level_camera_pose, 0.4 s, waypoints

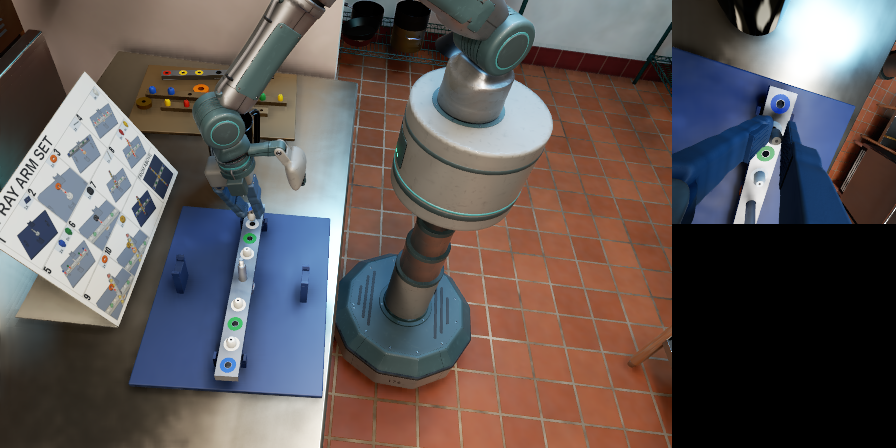R -94 796 696, 22 97 6, 98 -22 -2, 15. Base. Camera 1777, 7 76 64, 100 -10 0
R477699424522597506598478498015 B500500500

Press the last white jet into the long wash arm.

R477701423523597505597477498011
